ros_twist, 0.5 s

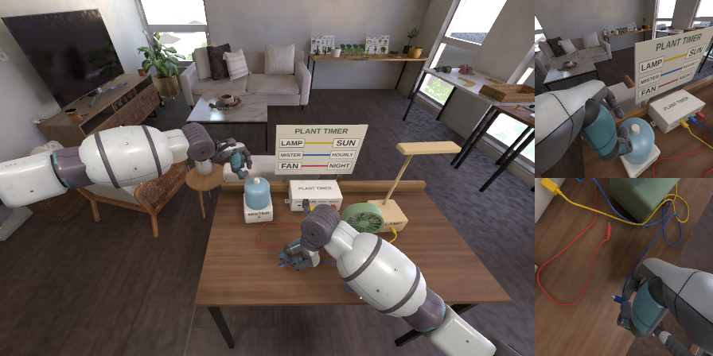R 476 -27 61, -4 73 -69, 0 -69 -73, 0, tips 24 44 132, 27 68 135, 9 55 78. L 737 122 234, -4 -43 -90, -100 8 1, 9, tips 24 -37 133, 26 -80 135, 8 -54 93. Base. Camera 122 7 750, 75 5 -66, 7 -100 0

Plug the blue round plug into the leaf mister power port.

right_twist: {linear: {x: 0.113, y: 0.168, z: -0.035}, angular: {x: 0.00, y: 0.00, z: 0.00}}
right_gripper: {position: 0.000}
right_thumb: {thumb_x: 0.000, thumb_y: 0.000, thumb_z: 0.000}
right_index: {index_x: 0.000, index_y: 0.000, index_z: 0.000}
right_middle: {middle_x: 0.000, middle_y: 0.000, middle_z: 0.000}
left_twist: {linear: {x: 0.016, y: -0.006, z: -0.045}, angular: {x: 0.02, y: 0.01, z: 0.01}}
left_gripper: {position: 0.010}
left_thumb: {thumb_x: 0.000, thumb_y: 0.000, thumb_z: 0.000}
left_index: {index_x: 0.000, index_y: 0.000, index_z: 0.000}
left_middle: {middle_x: 0.000, middle_y: 0.000, middle_z: 0.000}
cmd_vel: {linear: {x: 0.000, y: 0.000}, angular: {z: 0.000}}
